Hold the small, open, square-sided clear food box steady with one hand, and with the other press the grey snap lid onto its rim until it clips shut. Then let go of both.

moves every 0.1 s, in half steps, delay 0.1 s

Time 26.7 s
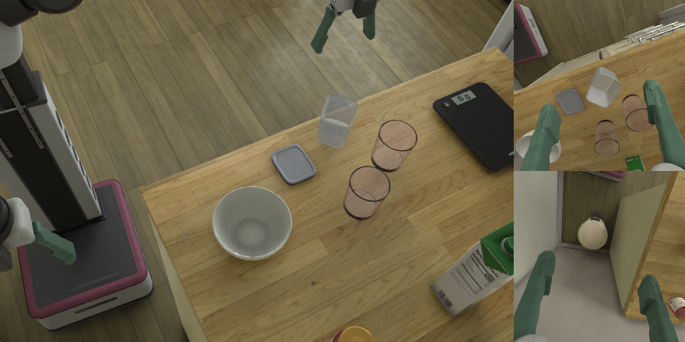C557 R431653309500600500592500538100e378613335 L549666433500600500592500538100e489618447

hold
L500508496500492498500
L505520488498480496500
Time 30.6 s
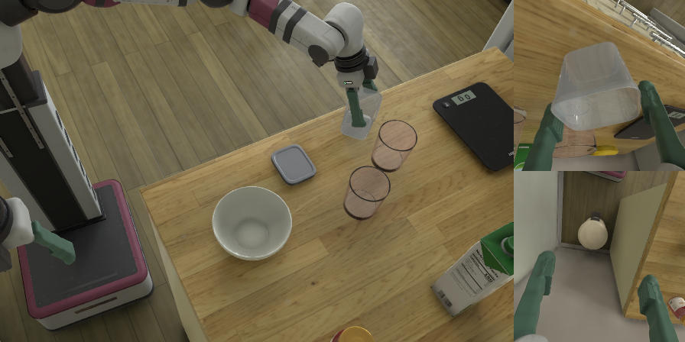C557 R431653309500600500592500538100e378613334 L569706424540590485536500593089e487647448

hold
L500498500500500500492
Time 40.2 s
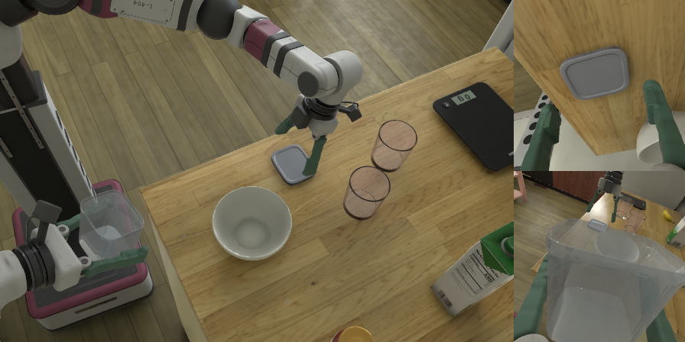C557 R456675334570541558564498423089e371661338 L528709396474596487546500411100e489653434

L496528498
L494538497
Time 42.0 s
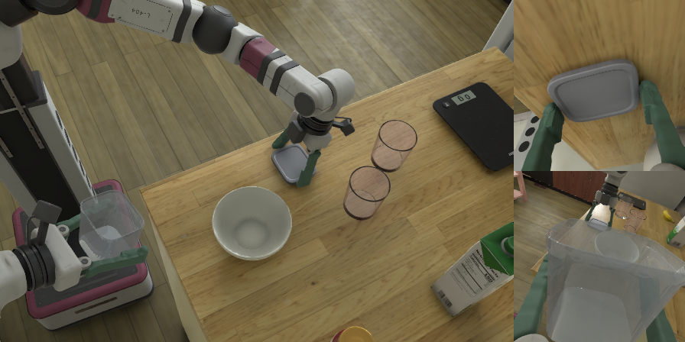C557 R456675334570541558564498423089e371661338 L527717394474596487546500411093e487657433

L465406468499498506500
L451406453499496510500
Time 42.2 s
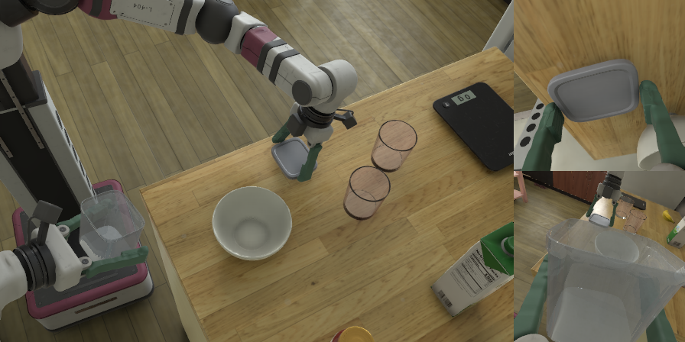C557 R456675334570541558564498423089e371660338 L525708392474596487546500411093e489651437

L442412442497496512500
L434418437497496512500
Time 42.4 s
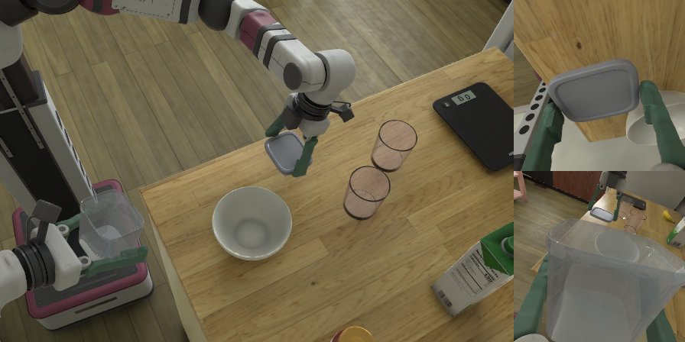C557 R456675334570541558564498423089e371660338 L519697387471595486548502412093e490647437

L430422437497496512500
L428424434497494512500
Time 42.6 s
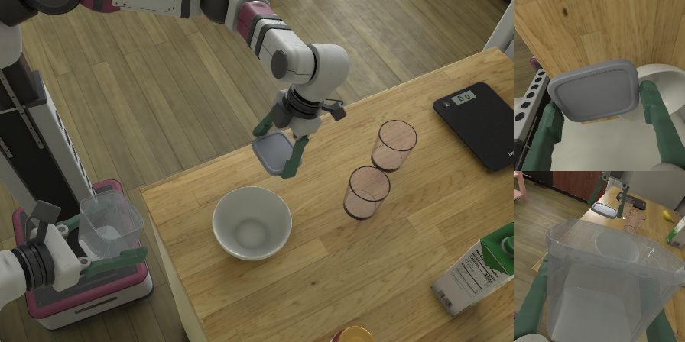C557 R456675334570541558564498423089e371660338 L512689380468594485549503413093e491644436

L426426434495494512500
L424428434493494511500
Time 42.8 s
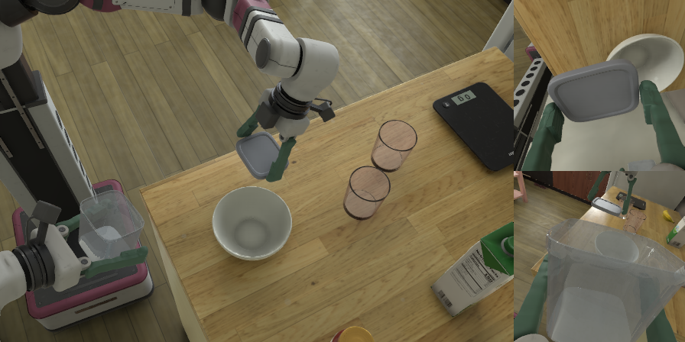C557 R456675334570541558564498423089e370661338 L504681373465592483551504414093e492642434

L422428432493494511500
L420430434491492511500
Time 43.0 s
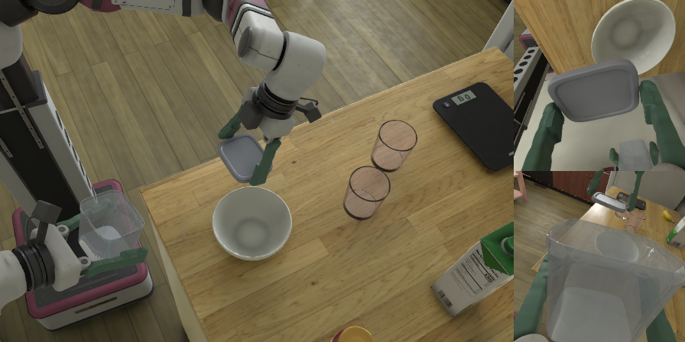C557 R456675334570541558564498423089e371661338 L496673366462591480553504415093e492641430

L420432434489492511500
L418432435489492511500
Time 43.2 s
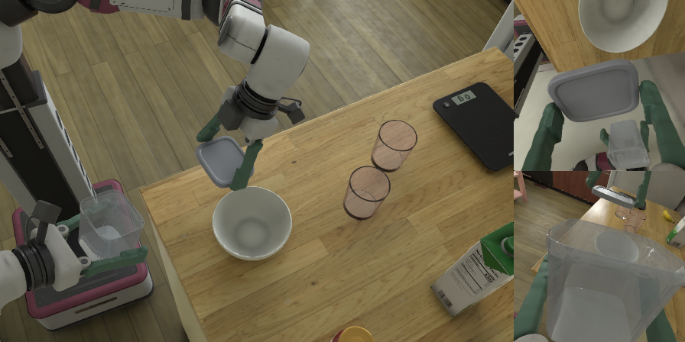C557 R456675334570541558564498423089e371660338 L487665359460589477555503417093e492640426

L416434435489492511500
L414438433487490511500
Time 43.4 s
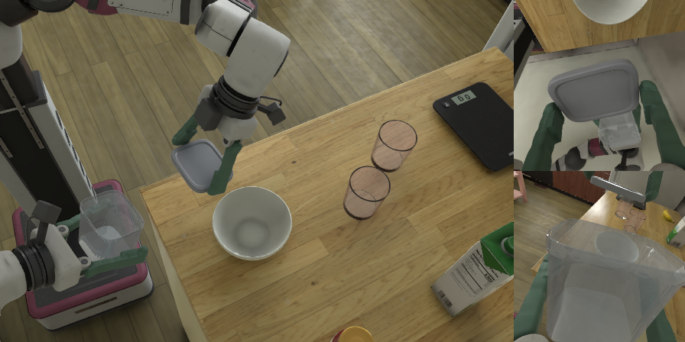C557 R456675334570541558564498423089e371660338 L478658352458586472558502418093e492641419

L411446431487490511500
L408472432487492511500
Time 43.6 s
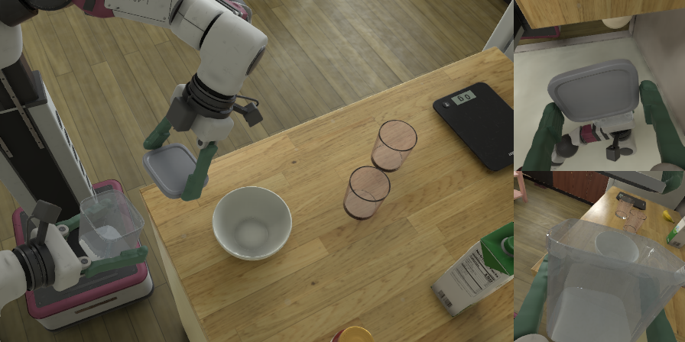C557 R456675334570541558564498423089e371660338 L469652345456583467561500421093e491643411

L414500437487492509500
L440524454491494507500
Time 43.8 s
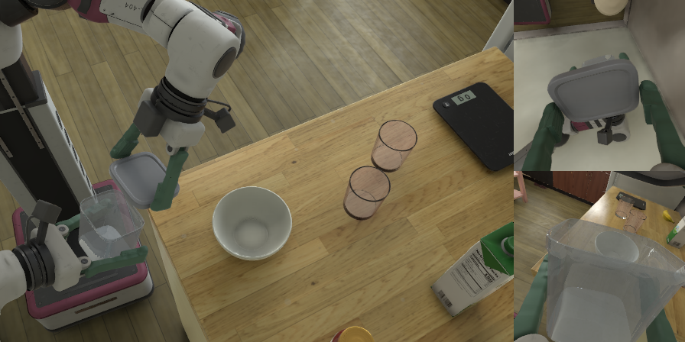C557 R456675334570541558564498423089e370661338 L459650337454580462563499422093e487649403

L470538475
L491530491
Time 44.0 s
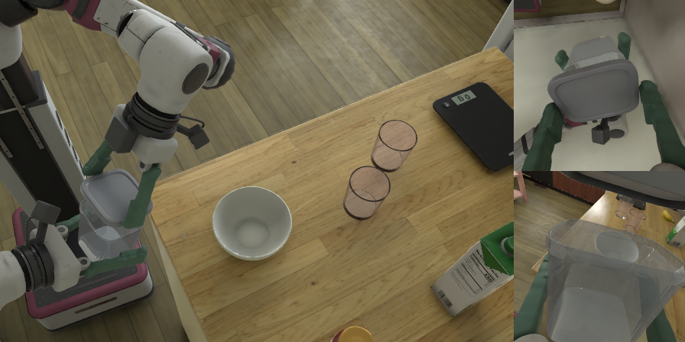C557 R456675334570541558564498423089e370661338 L453654332453578459564498424093e484655399

hold
hold
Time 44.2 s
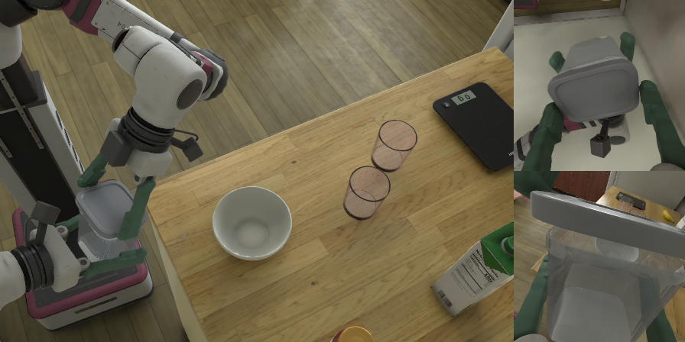C557 R456675334570541558564498423089e370660338 L453656332453578459565498424093e483657399

hold
L498502500
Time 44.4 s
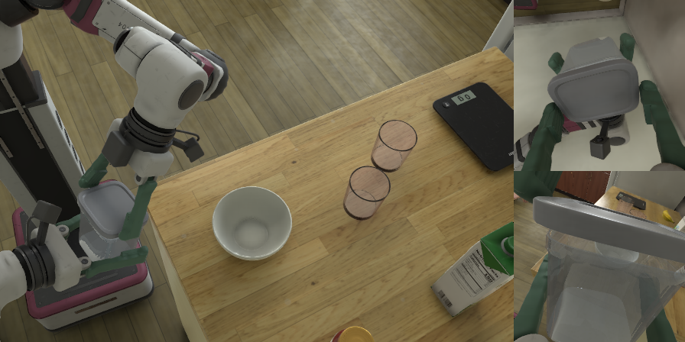C557 R456675334570541558564498423089e371660338 L453656332453578459565498424093e483657399

L498506498
L498510498
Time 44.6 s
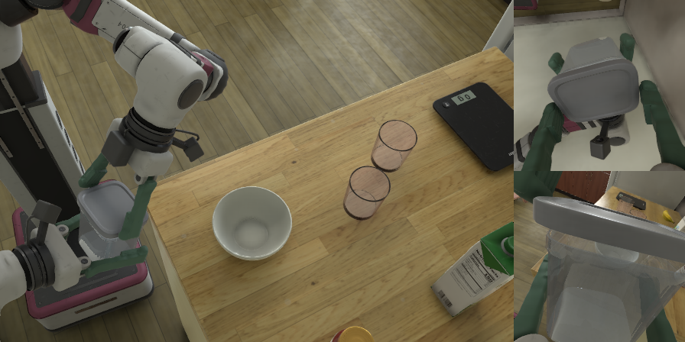C557 R456675334570541558564498423089e371660338 L453656332453578459564498424093e483657399

L498510498
L498508498
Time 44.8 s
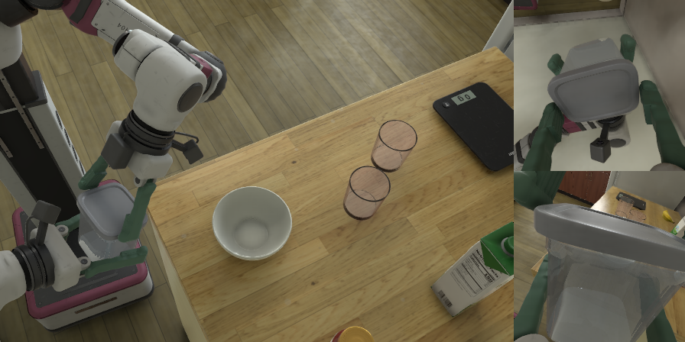C557 R456675334570541558564498423089e371661338 L453657332453578459564498424093e482658399

L496508498
R500496500 L496510498
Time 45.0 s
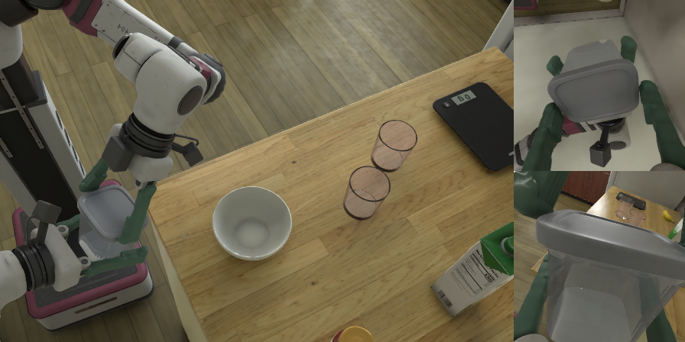C557 R456675334570541558564498423089e370661338 L452658331453578459564498424093e482659398

R502492502 L496510498
R504486504 L496512498
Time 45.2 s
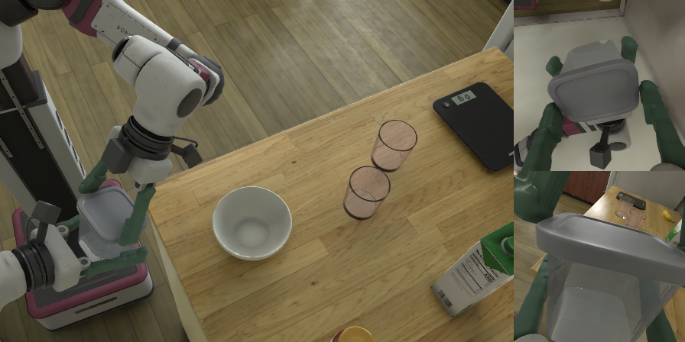C557 R456675334570541558564498423089e370661338 L452659331453578459564498424093e481660398

R504482504 L496514500
hold
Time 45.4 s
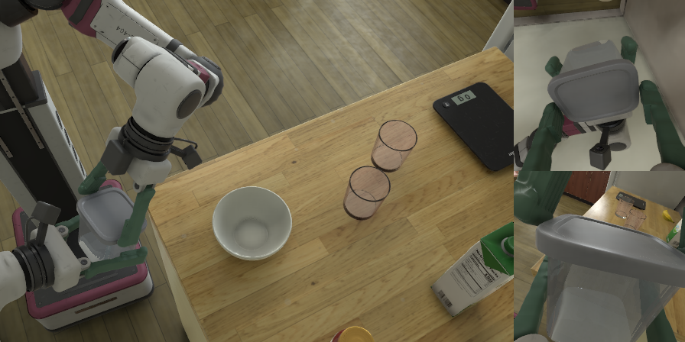C557 R456675334571541558564498423089e370661338 L452659331453578459564498423093e481660398

R506482505
hold
hold
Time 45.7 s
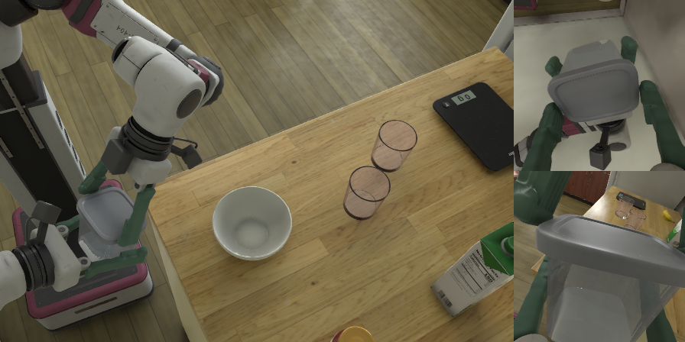C557 R456675334571541558564498423089e370661338 L452659331453578459564498424093e481660398

R504486502 L496510500
R502490502 L498506500
R500494500 L498502502
R498498500 L500500502
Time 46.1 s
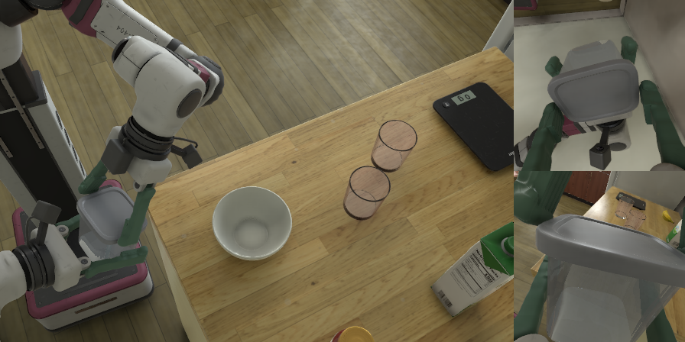C557 R456675334570541558564498423089e370661338 L452659331453578459564498424093e481659398

R498500500 L500500502
hold
hold
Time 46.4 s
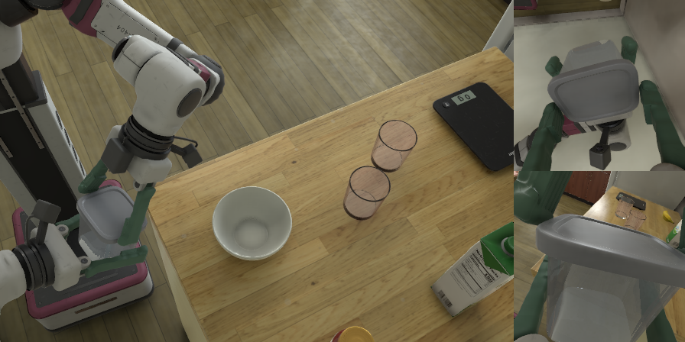C557 R456675334570541558564498423089e370661338 L452659331453578459564498424093e482659399

R498500498502500500511 L500500500
hold
hold
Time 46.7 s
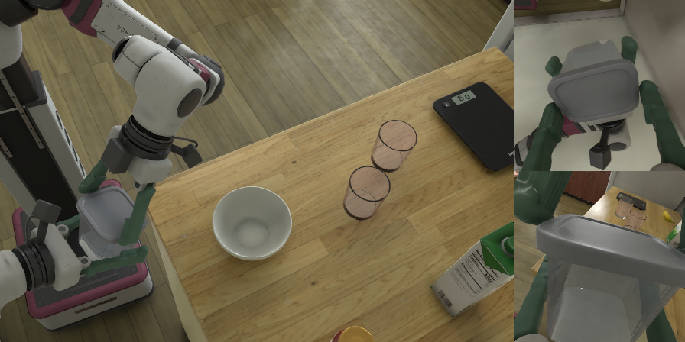C557 R456675334570541558564498423089e371661338 L452659331453578459565499424093e481659398

hold
hold
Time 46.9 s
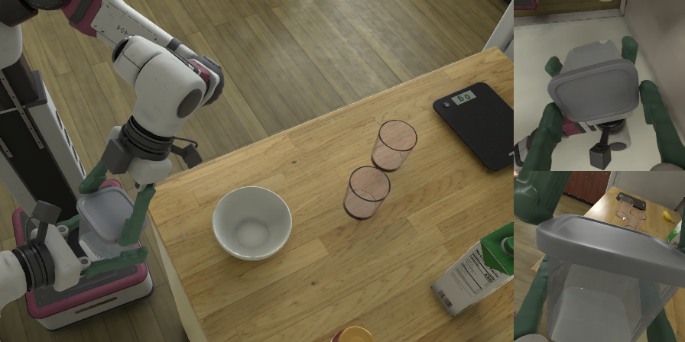C557 R456675334570541558564498423096e370661338 L452659331453578459565498424093e481660398

hold
R492496495 L509504509
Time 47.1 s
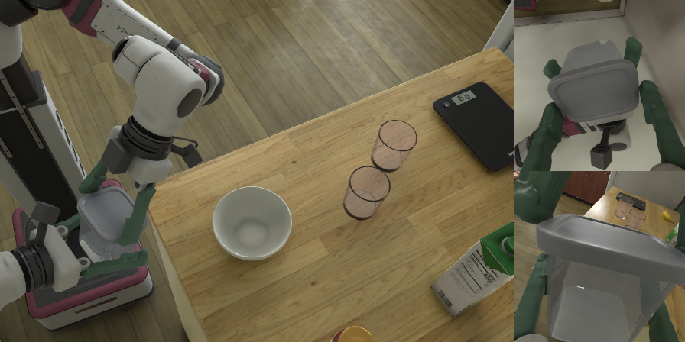C557 R456675334570540558564499423100e370660338 L452659331453578459564498424093e481659398

R481490486 L526514523
R467480472 L548524539504496500500
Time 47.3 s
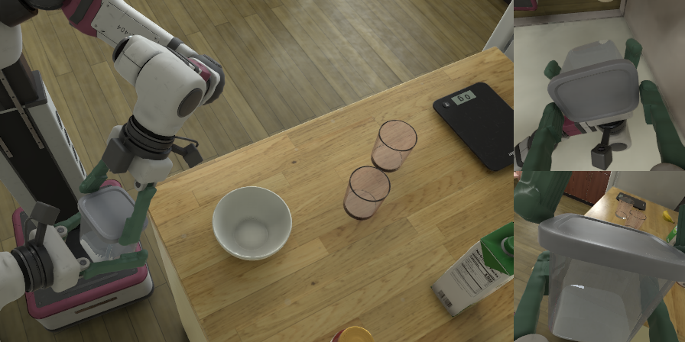C557 R455674333570540558564499423100e369661337 L454660333453578459564498424093e484659403

R452472461 L573530554510486501500
R448470461 L590532563516476500500
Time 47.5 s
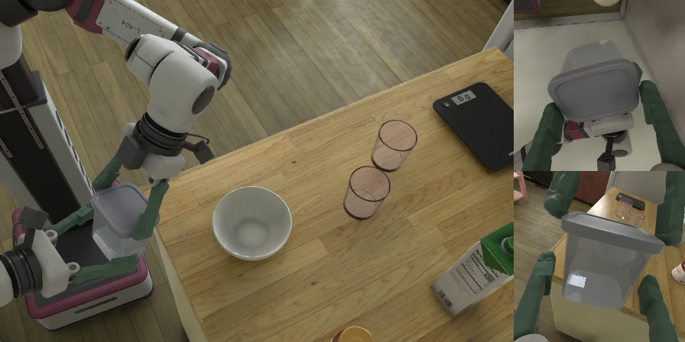C557 R451672329570540558564499423100e366661334 L460663337454579459567500425093e488655413

R459476470 L598530566522466498500
R474484481 L598526566526458499500
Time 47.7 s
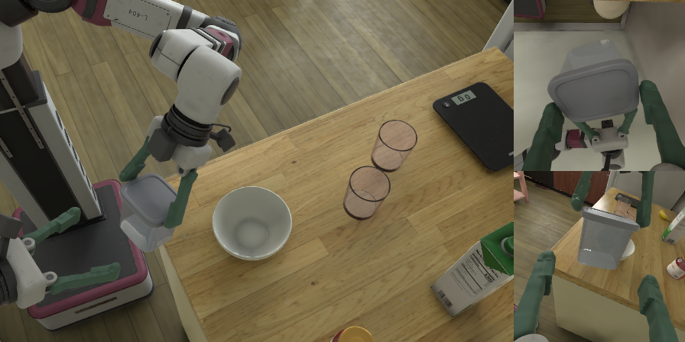C557 R445669325571541558564499423100e363661332 L471666345459582460574505433093e491648424

R489492491 L598524566528454499500
L600522566528452499500
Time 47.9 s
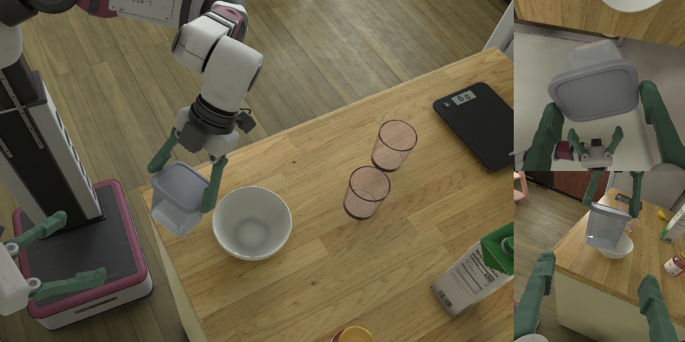C557 R443667323570540558564499423100e363660331 L484670354467587463587512451093e492642432

L602520569526450499500
L599520570524448498500
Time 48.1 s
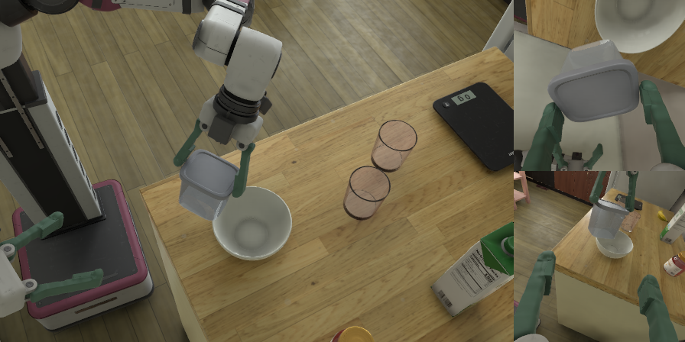C557 R443667323570540558564499423100e363660331 L493672359472589465592516465093e492636438

L597518570524446496500
L595516572522444496500
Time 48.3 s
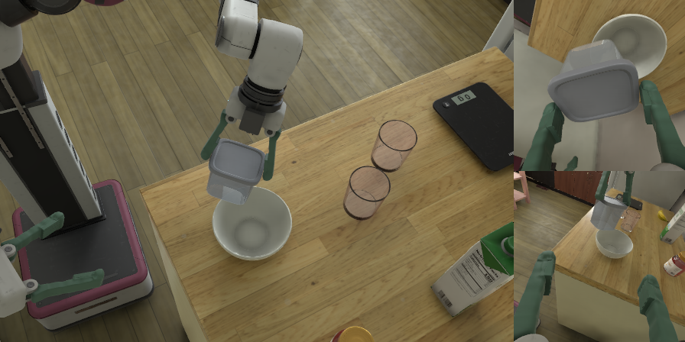C557 R443667323570540558564499423100e363660331 L504674367479592469597518486093e491631442

L595516574519444496500
L595516576517444494500
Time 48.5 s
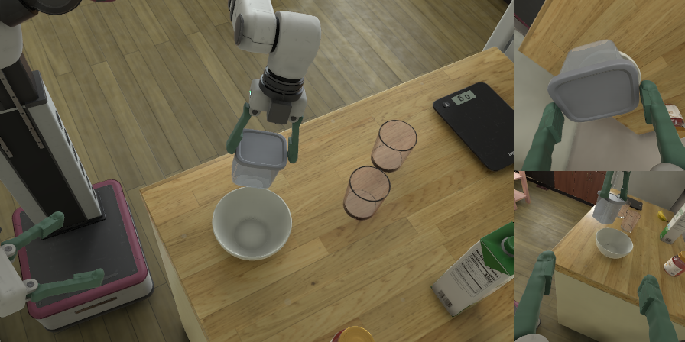C557 R443667323570540558564499423100e363660331 L514676375486595472598517508093e490628445

L593516578515442491500
L590518580513442491500
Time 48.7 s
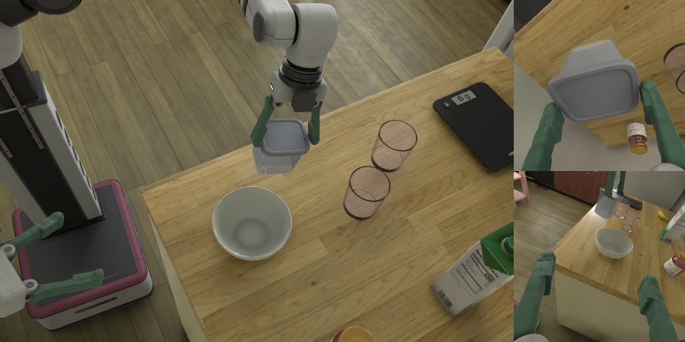C557 R443667323570540558564499423100e363660331 L525677383494597476594514530093e490625447

L590518582511442491500
L588520581507442491500
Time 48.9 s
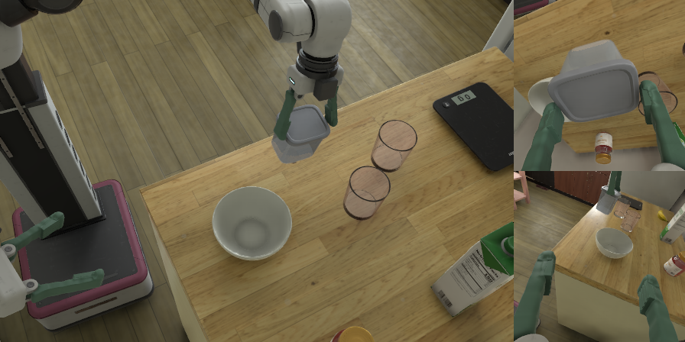C557 R443667323570540558564499423100e363660331 L537680395503598480583508555093e489625448

L586522583503442488500
L582530585501444486500
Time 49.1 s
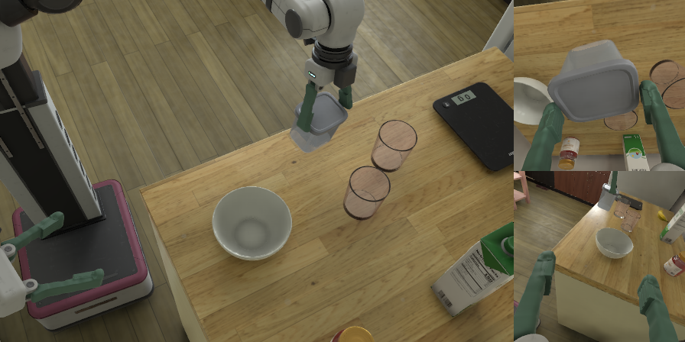C557 R443667323570540558564499423100e363660331 L545681401509598482573506568093e489626448

L578540584500444484500
L565554573499452486500
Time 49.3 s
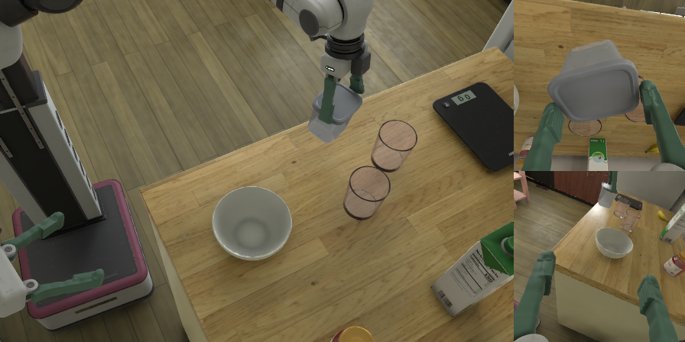C557 R443667323570540558564499423100e363660331 L554685411517597485557502582093e489630449

L549566553499464488500
L529568529499478492500
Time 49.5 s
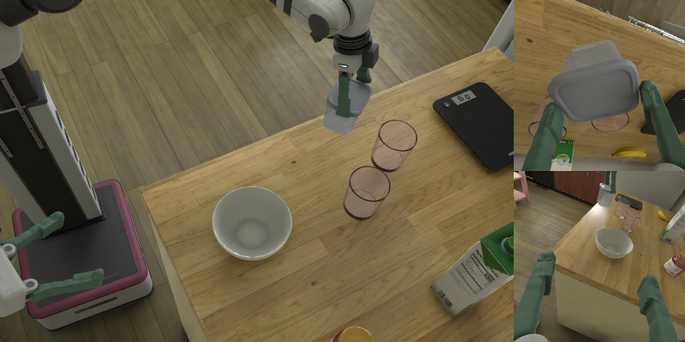C557 R443667323570541558564499423100e363660331 L560691419524596488543501590093e489636448

L509558509
L498538498500498498510
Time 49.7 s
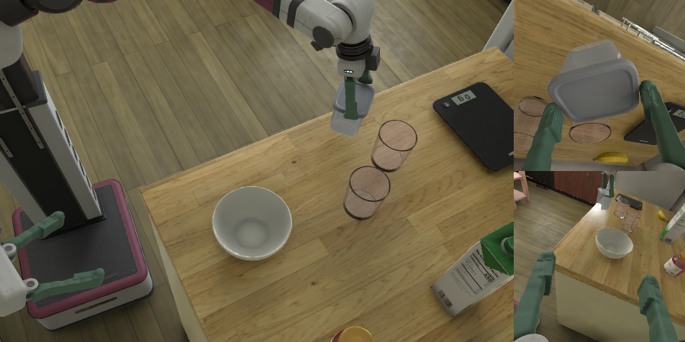C557 R443667323570541558564499423100e363660331 L563698421527596489537500593093e489642447

L496518498
hold
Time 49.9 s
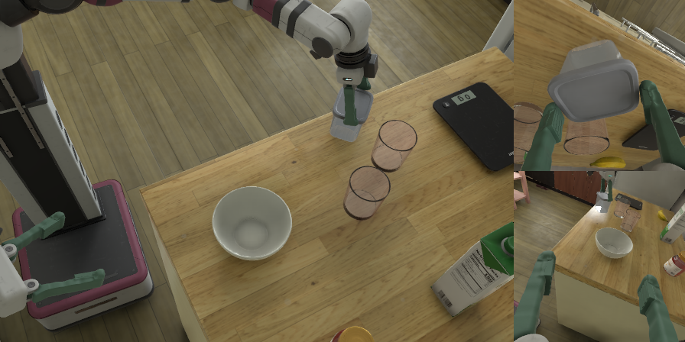C557 R443667323570541558564499423100e363660331 L563701421528595489536500593093e488643447

hold
hold
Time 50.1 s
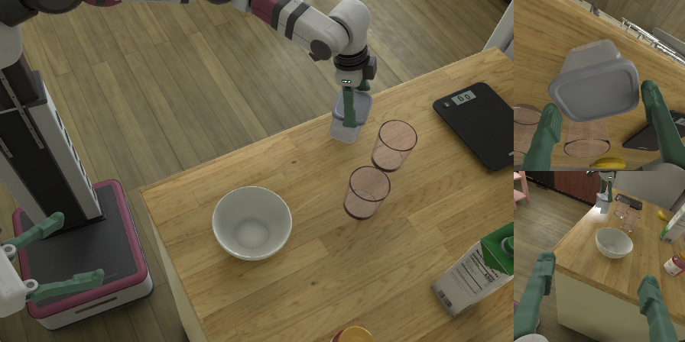C557 R443667323570540558564499423100e363660331 L563701421528595489536500593100e488643447

L500500498
L498488500
